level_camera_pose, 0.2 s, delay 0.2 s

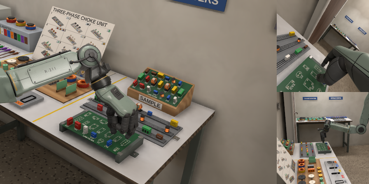R 9 558 815, 3 100 -2, 89 -3 -45, 18, tips 20 30 149, 20 82 150, 8 53 87, -13 48 79. Base. Camera 628, 5 45 89, 99 -12 0
R502639454503600498589497455018t500500500i500500500m500500500r500500500 B500500500

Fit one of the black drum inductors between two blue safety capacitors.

R519638465504600500600496506017i501500499m499500502r500500501
